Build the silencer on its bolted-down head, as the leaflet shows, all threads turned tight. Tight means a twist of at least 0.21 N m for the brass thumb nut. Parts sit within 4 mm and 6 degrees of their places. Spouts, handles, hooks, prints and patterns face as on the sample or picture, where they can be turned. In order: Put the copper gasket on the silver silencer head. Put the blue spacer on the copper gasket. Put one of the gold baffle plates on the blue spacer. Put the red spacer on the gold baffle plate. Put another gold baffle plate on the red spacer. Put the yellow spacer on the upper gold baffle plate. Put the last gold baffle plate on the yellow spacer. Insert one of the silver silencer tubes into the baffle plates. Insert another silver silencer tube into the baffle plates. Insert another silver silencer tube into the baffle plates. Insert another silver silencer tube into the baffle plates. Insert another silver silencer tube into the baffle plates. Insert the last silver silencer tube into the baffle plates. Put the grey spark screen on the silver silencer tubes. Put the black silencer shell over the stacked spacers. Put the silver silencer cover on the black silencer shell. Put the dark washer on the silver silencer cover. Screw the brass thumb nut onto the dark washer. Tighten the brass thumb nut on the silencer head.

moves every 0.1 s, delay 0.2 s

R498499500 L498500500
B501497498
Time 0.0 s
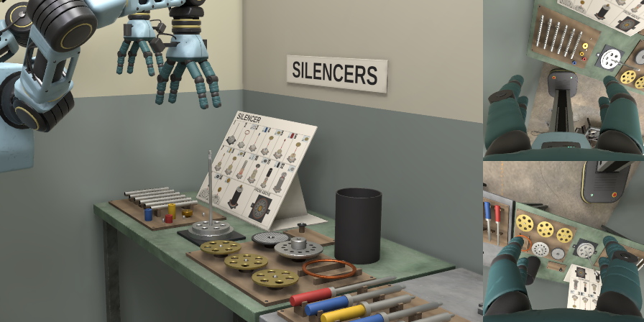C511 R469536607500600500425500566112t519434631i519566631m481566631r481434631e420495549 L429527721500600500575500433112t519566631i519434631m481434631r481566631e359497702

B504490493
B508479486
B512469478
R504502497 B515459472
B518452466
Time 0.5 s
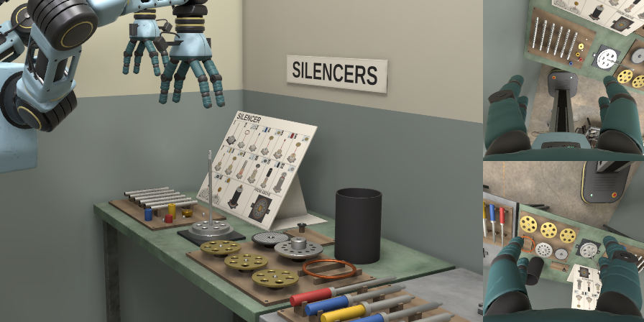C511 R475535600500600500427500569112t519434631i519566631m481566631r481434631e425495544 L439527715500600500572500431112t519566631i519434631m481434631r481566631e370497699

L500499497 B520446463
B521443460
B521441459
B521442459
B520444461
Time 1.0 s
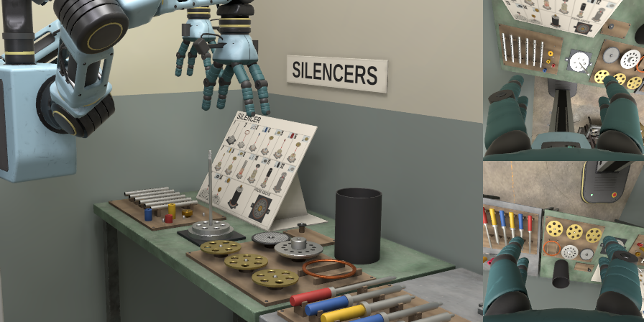C511 R499536569500600500437500578112t519434631i519566631m481566631r481434631e440495521 L479527688500600500562500422112t519566631i519434631m481434631r481566631e407497682

B518448464
B516455469
B514463474
B511473481
B506483488
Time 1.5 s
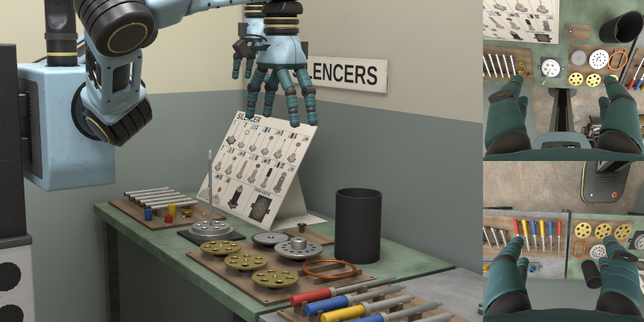C511 R516536539500600501447499585112t519434631i519566631m481566631r481434631e451495499 L511527659499600500552501415112t519566631i519434631m481434631r481566631e437496663

hold
hold
hold
hold
hold
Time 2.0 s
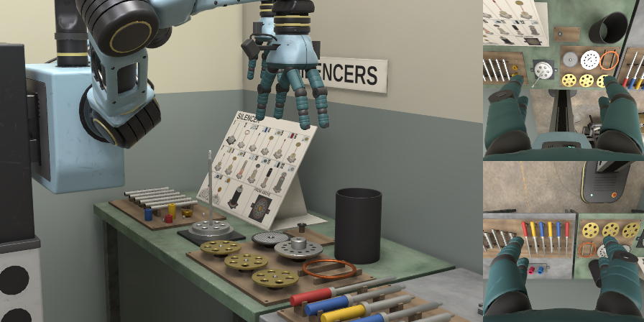C511 R517535535500600500449500586112t519434631i519566631m481566631r481434631e453495495 L514526655500600500550500413112t519566631i519434631m481434631r481566631e442496660

hold
hold
hold
hold
hold
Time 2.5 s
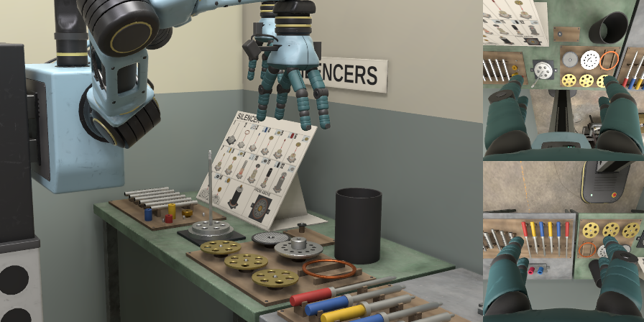C511 R517536534500600500449500586112t519434631i519566631m481566631r481434631e453495495 L515527655500600500550500413112t519566631i519434631m481434631r481566631e443497659

hold
hold
R499500500501499500500
R502503499505497500500
R509509498511491500500
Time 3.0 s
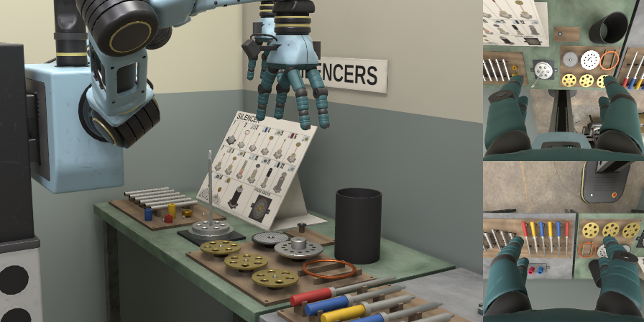C511 R518536534500600500449499586112t519434631i519566631m481566631r481434631e453495495 L515527655500600500550500413112t519566631i519434631m481434631r481566631e443497659

R519518499519485499500e516535480
R528528503526477498500e526551476
R536537513532469495500e535563478
R541544528534462492500e546569487
R543547547533457489500e555568499
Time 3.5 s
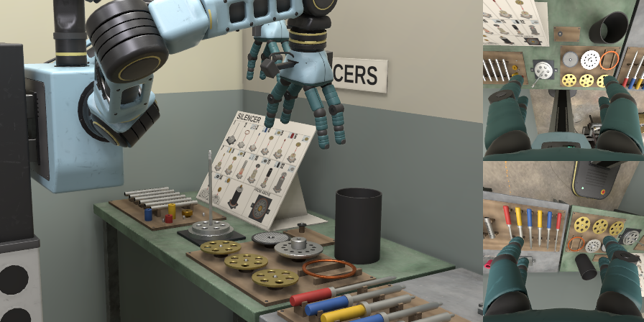C511 R526544535498596528430478569112t519434631i519566631m481566631r481434631e460509488 L515527655500600500550500413112t519566631i519434631m481434631r481566631e443497659

R542546566530454485500e565563513
R538540581525453482500
R530532587520455480500
R521523583515459480500e555524540 Le502502498
R513516572511466481500e544513537
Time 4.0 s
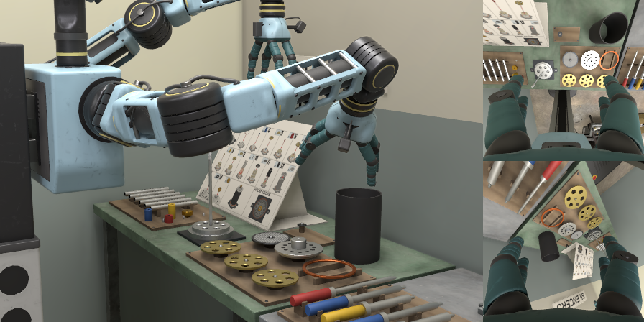C511 R543561561484579559402479502112t519434631i519566631m481566631r481434631e485534493 L515527655500600500550500413112t519566631i519434631m481434631r481566631e443497660

R508508555507474484500e533502530
R503504535504484489500
hold
hold
R499499501
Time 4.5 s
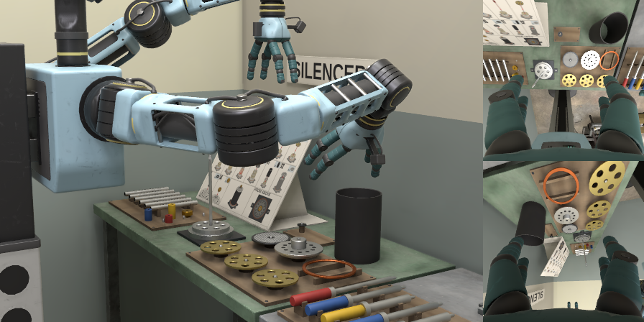C511 R547566583477576560406499466112t519434631i519566631m481566631r481434631e498537504 L515527655500600500550500413112t519566631i519434631m481434631r481566631e442496660

R499499500500500499500
hold
Lt500498500i500502500m500502500r500497500
R498501500 L496500501500502500500t500488500i500512500m500512500r500488500
R498506500 L495500502500506500500t500488500i500512500m500512500r500488500
R498520500 L491500504499517501500t500489500i500511500m500511500r500489500e497499511
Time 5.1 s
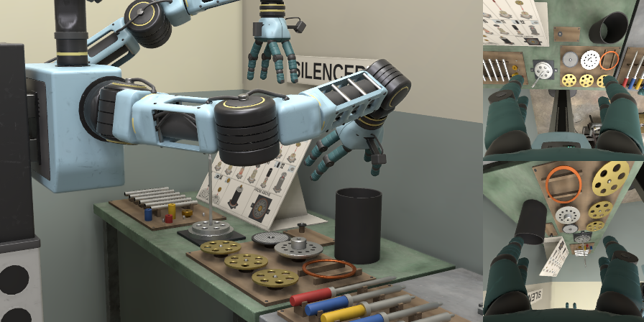C511 R547566583478577560406500465112t519434631i519566631m481566631r481434631e498537504 L515527655500600500550500413109t519562631i519437631m481437631r481563631e442496660

R498537500 L486500507499531502500t500489500i500511500m500511500r500489500e493497518
R498554500 L481500510499545502500t500489500i500511500m500511500r500489500
R498566500 L477499512499554503500t500489500i500511500m500511500r500489500
R498570501 L475499513500559503500t500489500i500511500m500511500r500489500
R497571501499500499500 L474499513501561504500t500489500i500511500m500511500r500489500e484492522
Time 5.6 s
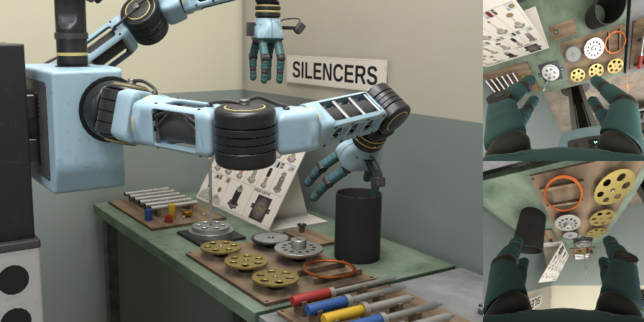C511 R547581583477576561406500465112t519434631i519566631m481566631r481434631e497540504 L510527658497600500507500400073t519544631i519454631m481454631r481545631e438493667

R496562505 L475499512501562503500t500489500i500511500m500511500r500489500e484492521
R494550508 L475499512502562504500t500488500i500511500m500511500r500488500e483494521
R494533510 L474500512502562503500t500489500i500512500m500512500r500488500e482495523
R495519508 L474500513503561503500t500494500i500511500m500511500r500490500e480496524
R497508505 L474500513503561502500t500496499i500506499m500506499e479497526
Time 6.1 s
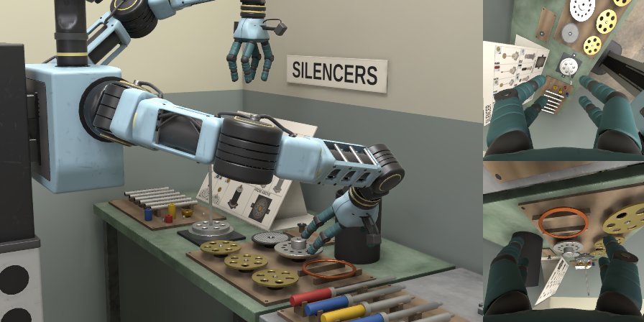C511 R546606585477577560406500465112t519434631i519566631m481566631r481434631e498545506 L500527663495600506428501431041t519527632i519470632m481470632r481530632e430490678

R497503503 L474499513503561502500t500497499i500504499m500504499r500496499e478499527
L474499513503562501500t500499500e476502529
L474499513504562501500e474505530
R499499500 L474499514504562500500i500501500m500501500e473508531
L473499514504562499500e472510531
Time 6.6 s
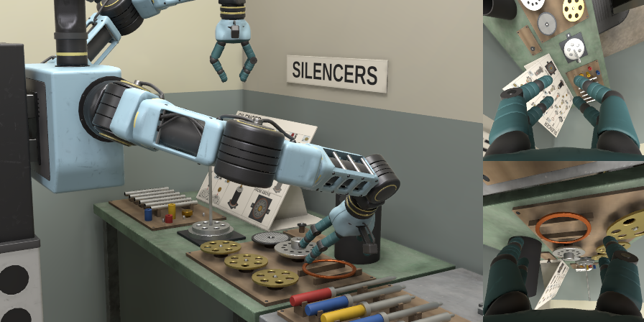C511 R545608587478577560406500465112t519434631i519566631m481566631r481434631e499546507 L490527669503599513402501521030t519523631i519477631m481477631r481522631e420489690

L474500514503562499500e470514532
L474500514503562498500e470517531
L474500514502561498500e470521530
L474500514502561497500e470523528
L474500514501561497500e471525526
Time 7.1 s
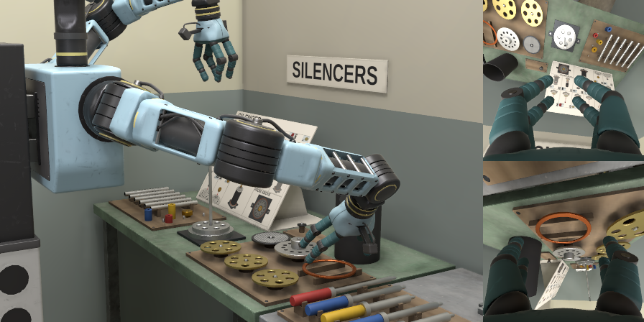C511 R545608587478577560406500465112t519434631i519566631m481566631r481434631e499546507 L481527674516598510446500584030t519523631i519477631m481477631r481522631e407495703

L474500515501562497500e473526524
L474502515500560497500e475527521
L474507516500557497500e477528518
L473520516499548498500e474530517
L472536516499538498500e470533516
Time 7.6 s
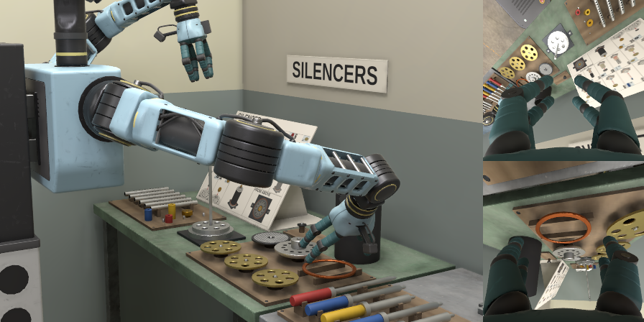C511 R545608587478577560406500465112t519434631i519566631m481566631r481434631e499546507 L470528680522597491536500593030t519523631i519477631m481477631r481522631e395506713

L470551517499527499500e464536514
L469562517500520499500e460539511
L468567517500515500500e458540507
L468569517500514500500
L468569517500513500500
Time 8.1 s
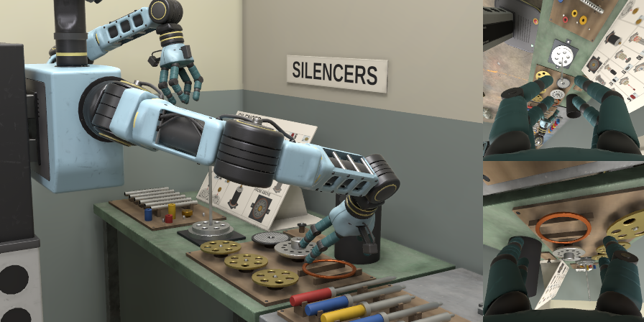C511 R545608587478577560406500465112t519434631i519566631m481566631r481434631e499546507 L459548686520597483565500576029t519523631i519477631m481477631r481522631e380521718

L468570517500513500500
L467569517499513500500
L467569516499514500500
L469568516500513500500
L471567515500513500500
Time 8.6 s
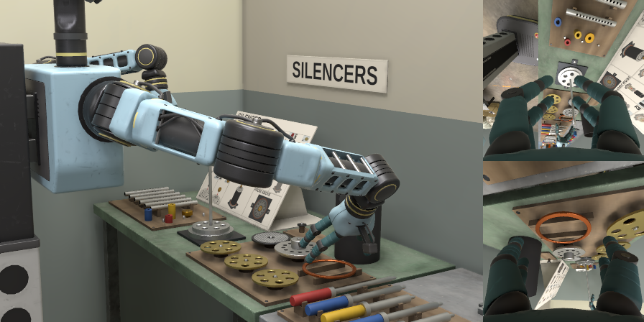C511 R545608587478577560406500465112t519434631i519566631m481566631r481434631e499546507 L446577693517596478579500562029t519523631i519477631m481477631r481522631e362534716

L476561513500510500500
L482552509500507500500
L489537505
L495523502
L498511500
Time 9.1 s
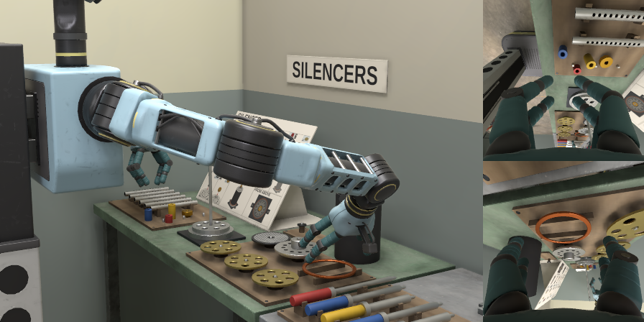C511 R545608587478577560406500465112t519434631i519566631m481566631r481434631e499546507 L437601698514596475586501551029t519523631i519477631m481477631r481522631e354538712

hold
hold
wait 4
R499499499 L499499500
hold
hold
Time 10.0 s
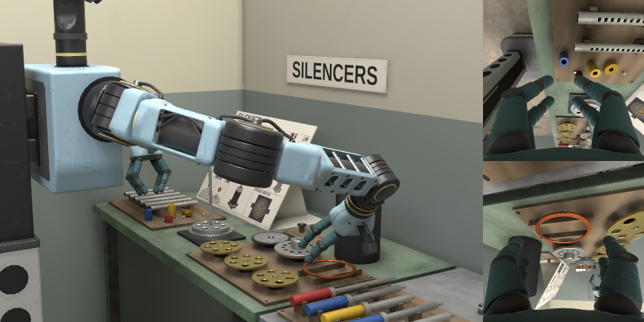C511 R545608587478577560406500465112t519434631i519566631m481566631r481434631e499546507 L437604698514596476586500551029t519523631i519477631m481477631r481522631e354538712

R498499500 L499499499
hold
R499499500
hold
R499501501500499500500
R498503504500498500500
R496510510500496500500
R493518518500493500500
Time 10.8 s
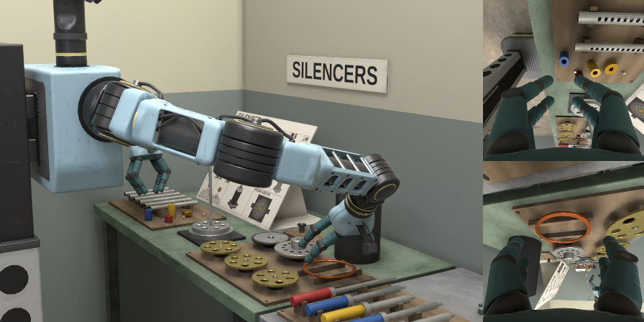C511 R545608587477577560407500464112t519434631i519566631m481566631r481434631e499547507 L437603698514596476586500551029t519523631i519477631m481477631r481522631e354538712

R491524522500493500500
R490526522 L499500500
R492520516
R494513510
Re503501505
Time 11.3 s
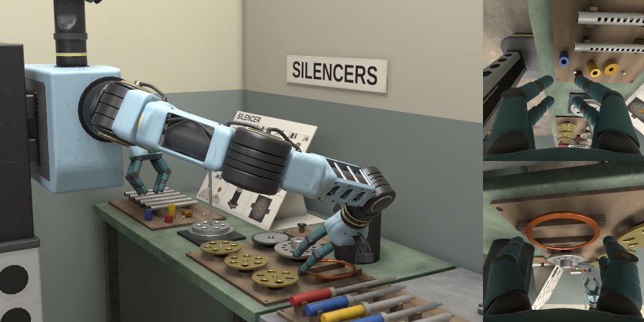C511 R542617595473577558409500458112t519434631i519566631m481566631r481434631e502551513 L437604698514596476586500551029t519523631i519477631m481477631r481522631e354538712

hold
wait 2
R499500500t500502500i500498500m500498500r500502500
Rt500508501i500493501m500493501r500507501
Rt500504501i500493502m500493502r500507502
R499500500t500507502i500488503m500489503r500511503
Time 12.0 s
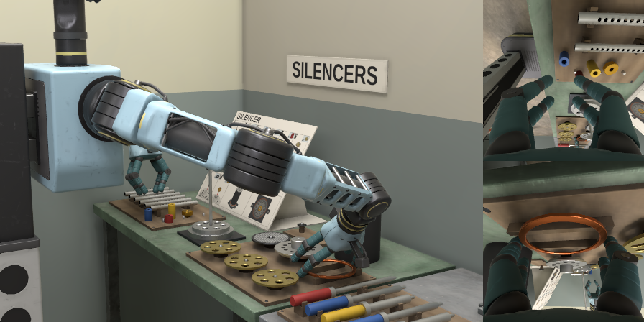C511 R541619596473577558409500458112t519435631i519565631m481565631r481435631e503551514 L437604698514596476586500551029t519523631i519477631m481477631r481522631e354537712

Rt500508503i500485504m500488503r500512503
hold
Rt500510502i500485503m500492501r500508501
hold
hold
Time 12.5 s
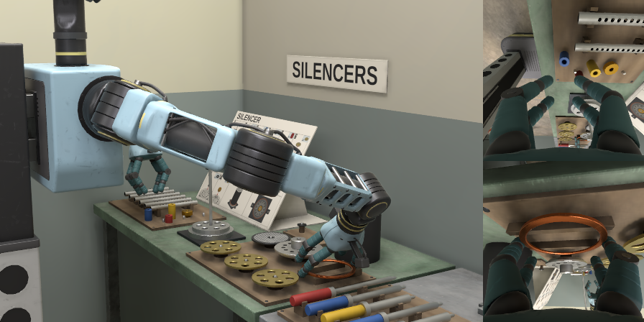C511 R541619596473577558409500458108t518438632i519562632m481550635r481450635e503551514 L437604698514596476586500551029t519523631i519477631m481477631r481522631e354537712

hold
R499497500
R499493500
R497483503
R493473507
R483465519
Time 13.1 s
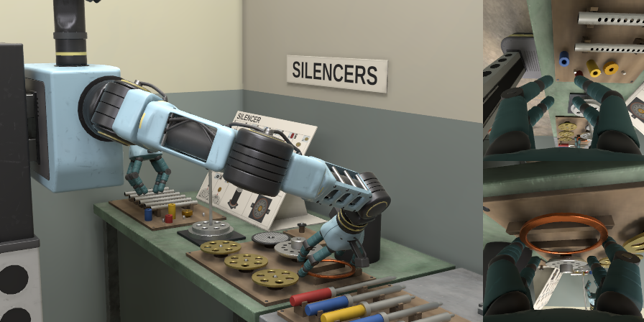C511 R541618596473577558409500458108t518438631i519562631m481547635r481453635e503551514 L437604698514596476586501551029t519523631i519477631m481477631r481522631e354537712

R473461531
R464460543
R459459549
R456459552e511492516
R455459552501499501500e513491520
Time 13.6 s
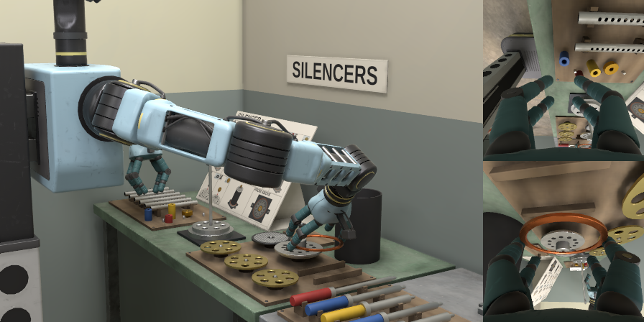C511 R532604607474577558409500458108t518438631i519562631m481547635r481453635e504547514 L437604698514596476586500551029t519523631i519477631m481477631r481522631e354537712

R455460552e515491526
R455460552e516490531
R455460552
R455459552
R456460552
